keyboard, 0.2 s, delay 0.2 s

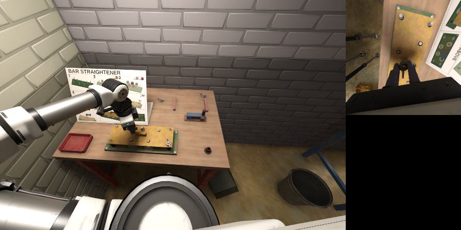R -187 495 340, 1 100 0, -36 0 93, 21. Base. Camera 627, 0 76 65, 100 0 0

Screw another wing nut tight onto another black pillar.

> a40 f10 s7 q2 x21
